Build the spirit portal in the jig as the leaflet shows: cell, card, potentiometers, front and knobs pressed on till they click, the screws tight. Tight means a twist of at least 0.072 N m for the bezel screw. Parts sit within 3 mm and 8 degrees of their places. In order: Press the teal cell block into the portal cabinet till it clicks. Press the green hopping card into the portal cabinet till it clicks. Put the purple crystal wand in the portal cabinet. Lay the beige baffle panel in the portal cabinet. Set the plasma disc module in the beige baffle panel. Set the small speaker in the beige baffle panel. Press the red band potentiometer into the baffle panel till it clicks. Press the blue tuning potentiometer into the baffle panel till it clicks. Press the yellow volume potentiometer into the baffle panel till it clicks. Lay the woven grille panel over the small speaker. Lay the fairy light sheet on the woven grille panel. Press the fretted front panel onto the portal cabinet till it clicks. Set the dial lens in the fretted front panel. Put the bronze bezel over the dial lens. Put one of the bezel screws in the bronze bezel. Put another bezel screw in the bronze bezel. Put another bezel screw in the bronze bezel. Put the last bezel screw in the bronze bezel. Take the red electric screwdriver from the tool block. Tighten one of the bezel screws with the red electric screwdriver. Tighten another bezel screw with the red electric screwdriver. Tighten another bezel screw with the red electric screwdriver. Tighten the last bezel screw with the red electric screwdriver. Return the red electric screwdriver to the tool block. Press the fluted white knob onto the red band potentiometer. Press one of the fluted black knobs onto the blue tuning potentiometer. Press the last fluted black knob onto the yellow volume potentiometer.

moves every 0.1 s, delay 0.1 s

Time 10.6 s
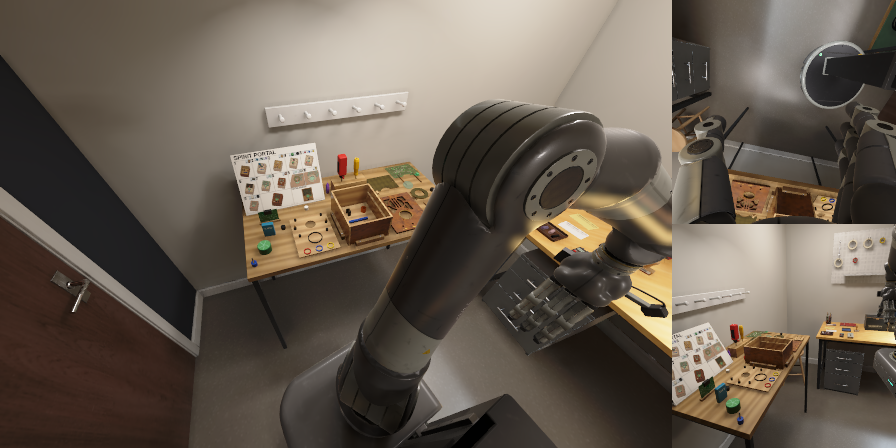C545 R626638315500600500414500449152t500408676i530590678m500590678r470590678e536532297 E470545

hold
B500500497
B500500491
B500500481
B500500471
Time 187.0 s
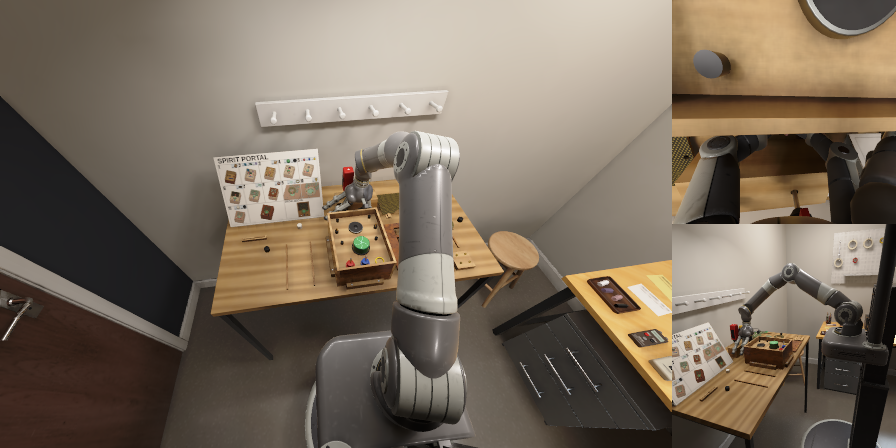C550 R515697424488599498402488484016t500479676i530625656m500518678r470625656e540572346 E495550

Rt500506500m500494500
Rt500506500m500494500
Rt500506500m500494500
Rt500506499m500499499
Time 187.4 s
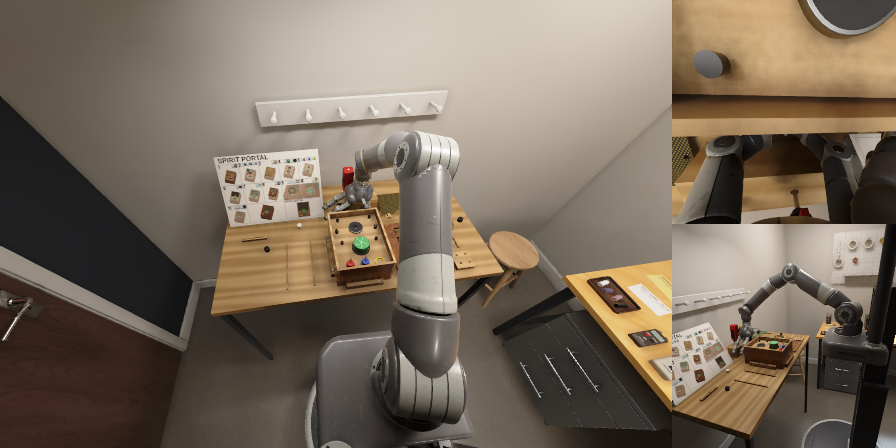C550 R515697424488599498402488484005t500485676i530625656m500513679r470625656e540572346 E495550

Rt500508497i500498502m500486494r500498502
Rt500521488i500494505m500464479r500494505
Rt500533479i500493506m500448462r500493506
Rt500536476i500492506m500445456r500492506
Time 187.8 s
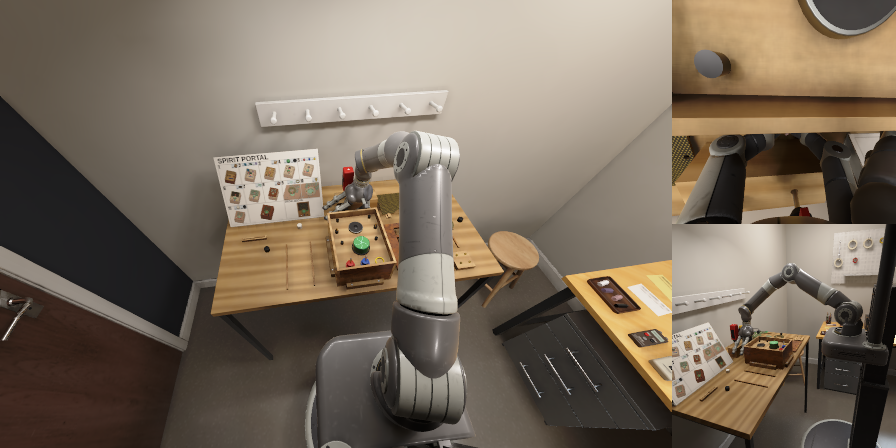C550 R515697424488599498402488484000t500488676i530623658m500511679r470623658e540572346 E495550

Rt500536476i500492506r500492506
Ri500492506r500492506
Ri500492505m500446457r500492505
Ri500492505r500492505
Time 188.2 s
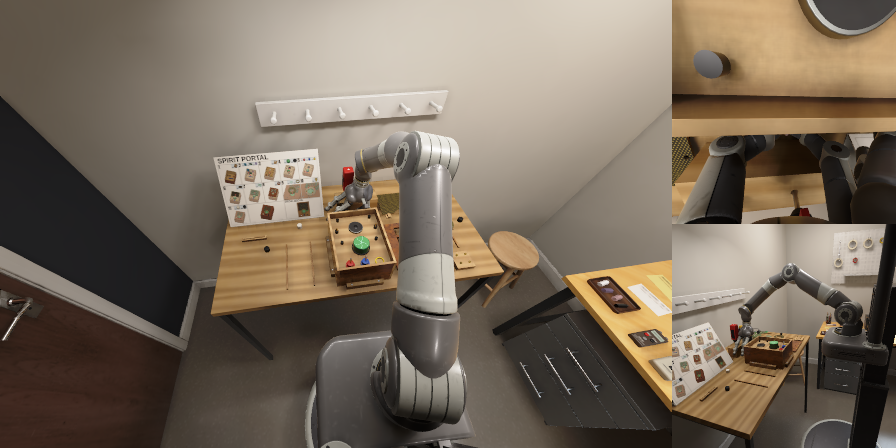C550 R515697424488599498402488484000t500489675i530614665m500511678r470614665e540572346 E495550

Ri500515488r500515488
Ri500516488r500516489
Ri500515489r500515489
Ri500506495r500506495
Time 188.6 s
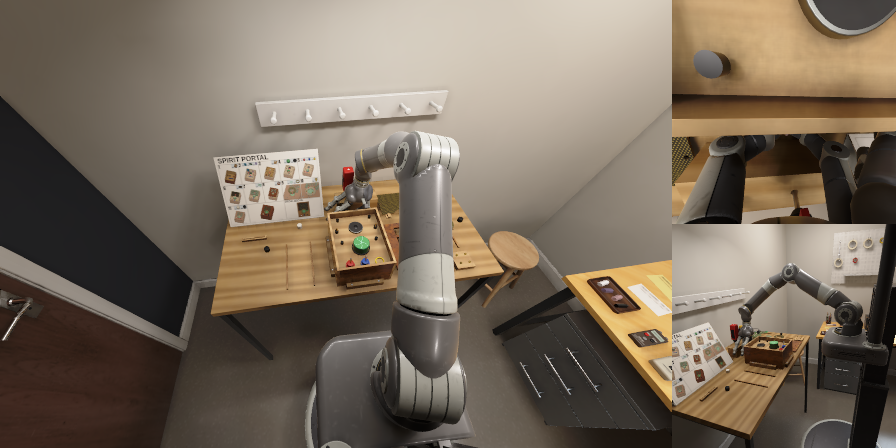C550 R515697424488599498402488484000t500489675i530620661m500511678r470621660e540572346 E495550

hold
hold
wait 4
R500490500
R500480500
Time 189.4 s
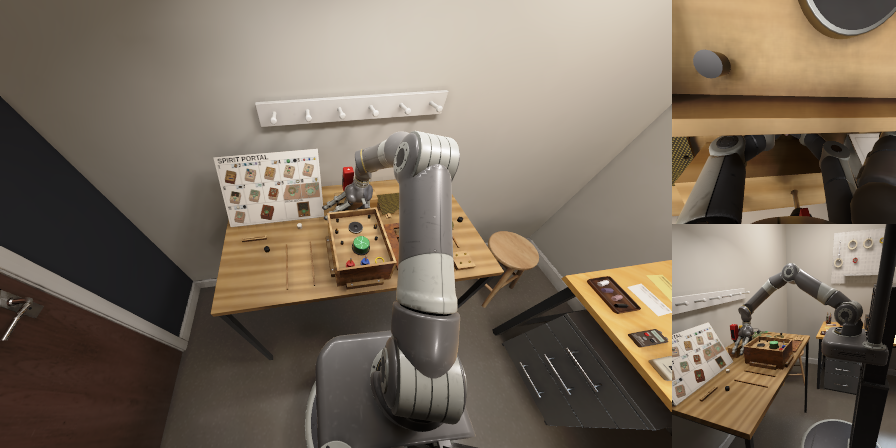C550 R515697424488599498402488484000t500489675i530626656m500511678r470626656e540572346 E495550

R501472499
R501470498
R502468498500500500500
R504466497501500500500
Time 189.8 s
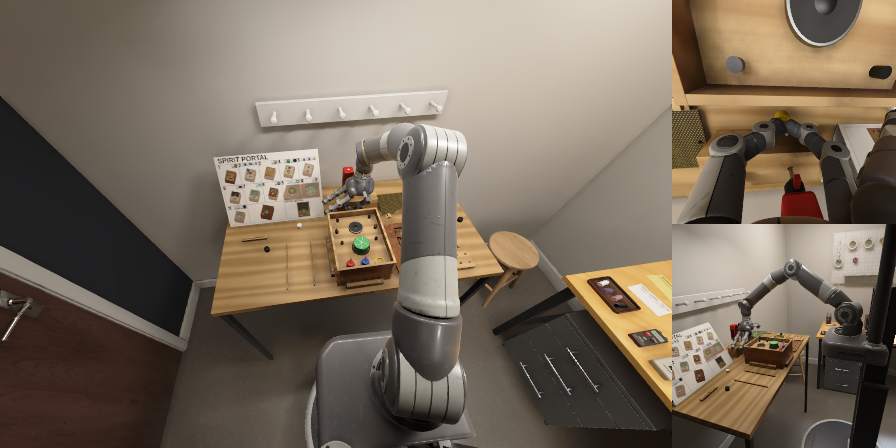C550 R516686424488599498402488484000t500489675i530626656m500511678r470626656e540566342 E495550

R507460492
R509457486500501499500
R512460473
R514467460498500499500
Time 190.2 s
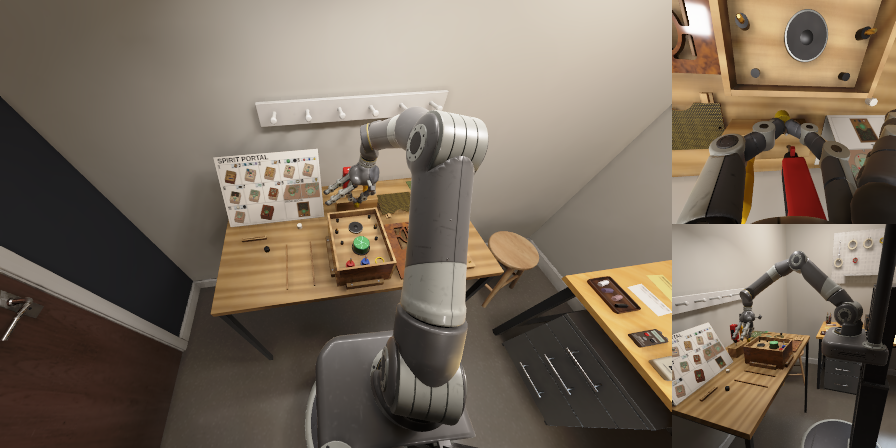C550 R518669421489599500402489484000t500489675i530626656m500511678r470626656e541556334 E495550

R516478448497500498500
R515490442496500498500
R514499439495500498500
R514503439494500498500
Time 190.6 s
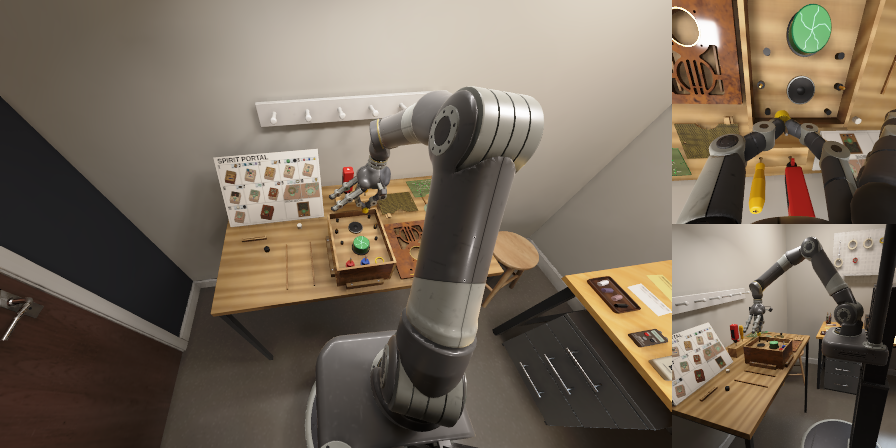C550 R525659400491600497402491485000t500489675i530626656m500511678r470626656e543541317 E495550

R514506440495499498500
R513509442495500498500
R511510449495500498500
R510511457496500499500
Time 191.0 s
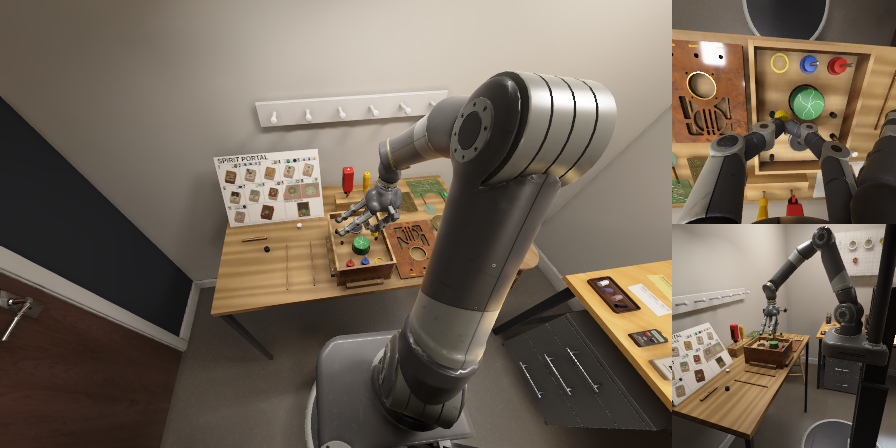C550 R531661373494599491401492485000t500489675i530626656m500511678r470626656e542533301 E495550

R508514467496500499500
R506515475
R503515486
R501512494
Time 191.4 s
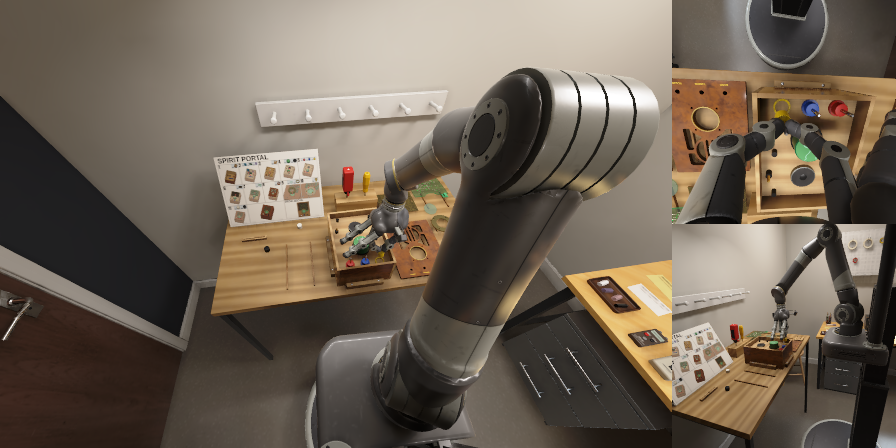C550 R535667358495599487401493485000t500489675i530626656m500511678r470626656e541530295 E495550

R500507498
hold
R500500500
hold
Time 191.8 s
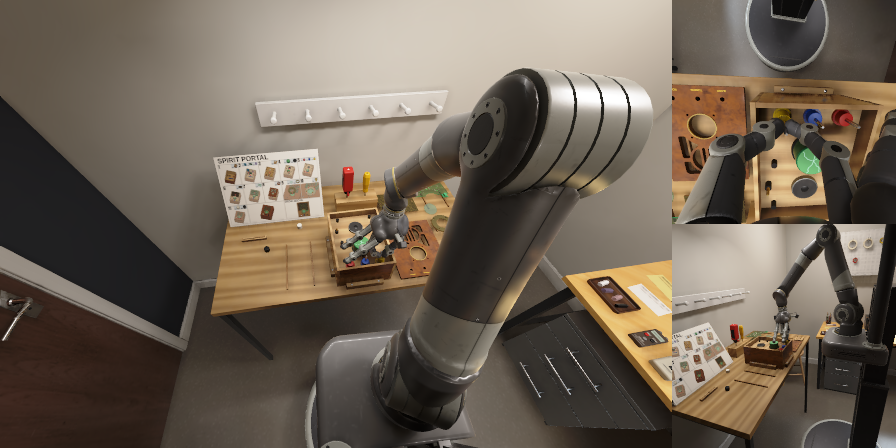C550 R535671356495599487401493485000t500489675i530626656m500511678r470626656e542531297 E495550

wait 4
R501500500500500501500
R501501500
R500503500500500501500
R499506500
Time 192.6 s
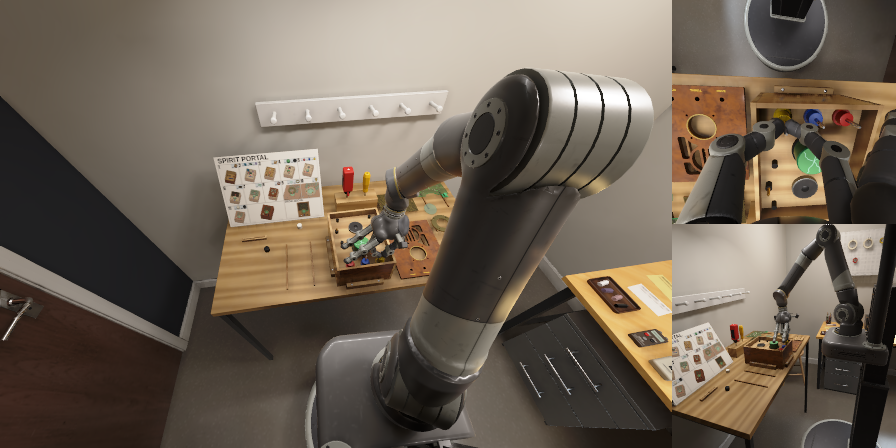C550 R535671356494599487401492486000t500489675i530626656m500511678r470626656e542531297 E495550

R500506500
R500505501
R500503501
R500503501
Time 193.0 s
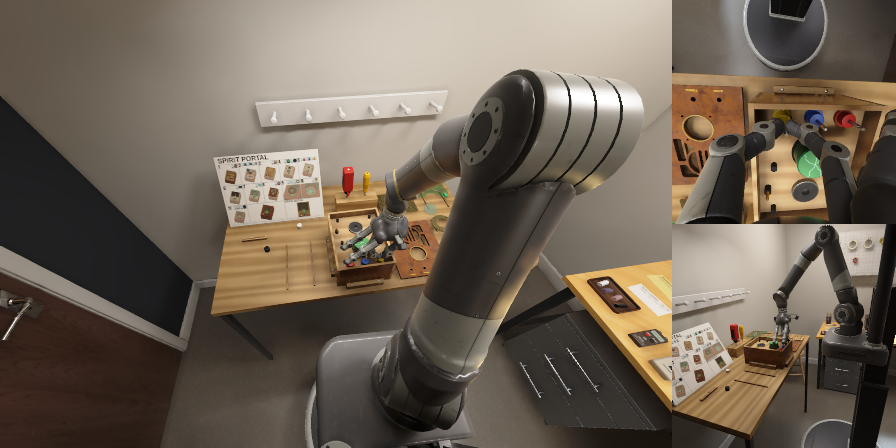C550 R535673356494599487401492485000t500489675i530626656m500511678r470626656e543532299 E495550

R500502501
R500501501
R501502500504500502500
R502502498508500505500
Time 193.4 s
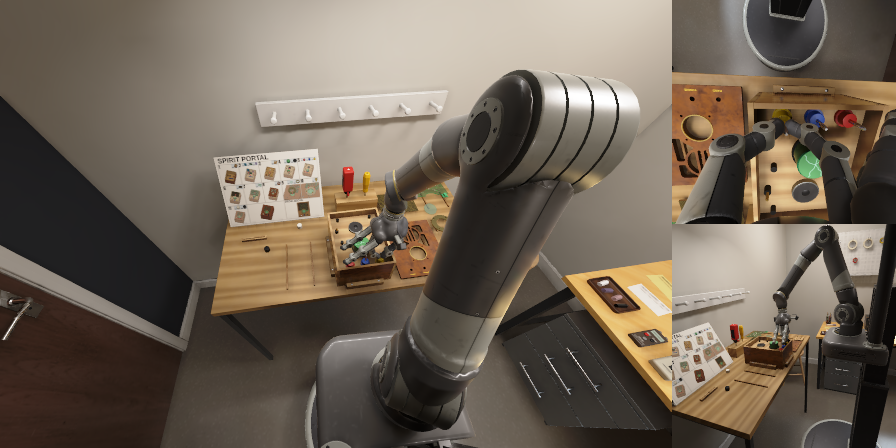C550 R535674357493599487401491485000t500489675i530626656m500511678r470626656e543532300 E495550

R502502496508500505500
R502503496506500504500
R501505498504500502500
R500507499
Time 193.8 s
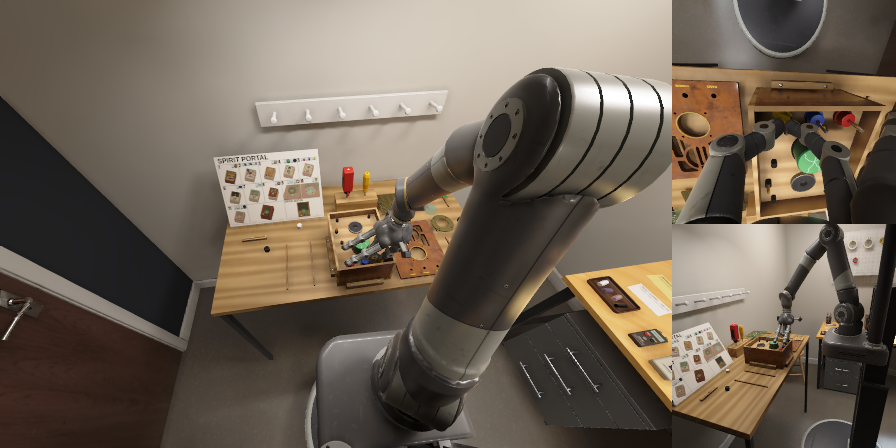C550 R536674356487599498402487484000t500489675i530626656m500511678r470626656e544530294 E495550

R500509499
R500511500
R500513500
R500515499
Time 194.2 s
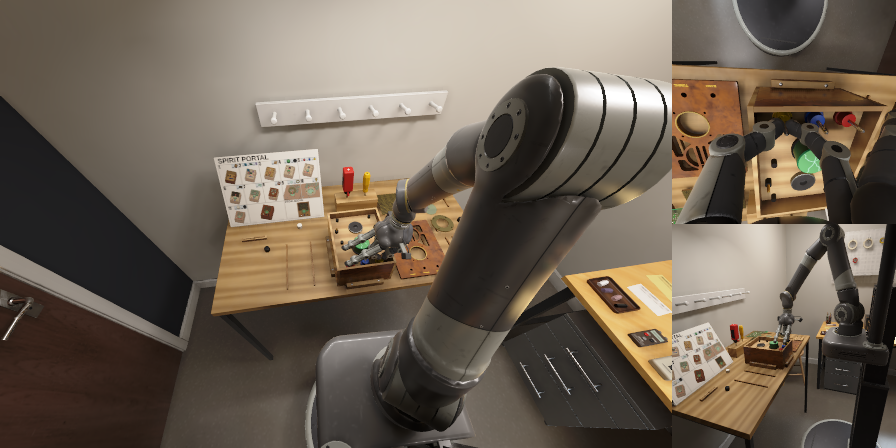C550 R536674356487599499402487484000t500489675i530626656m500511678r470626656e544530294 E495550

hold
R500515499
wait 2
R500509499
R500504499
R500500499
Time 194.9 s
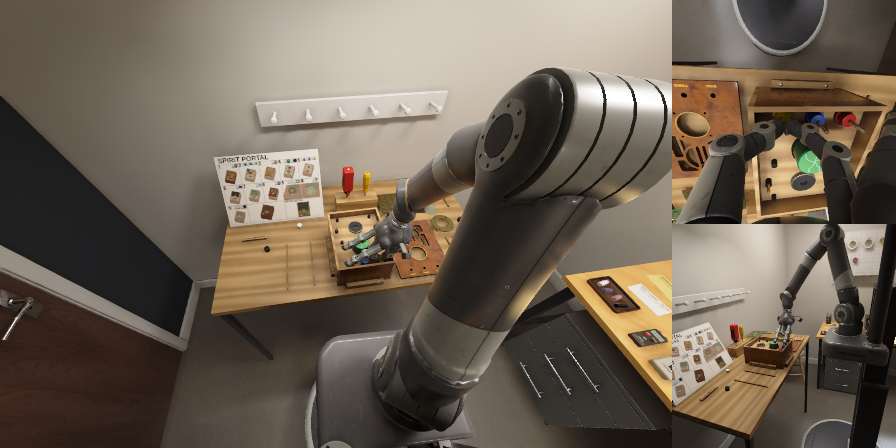C550 R536674356487599498402486485000t500489675i530626656m500511677r470626656e544530294 E495550

R500497499
hold
hold
hold
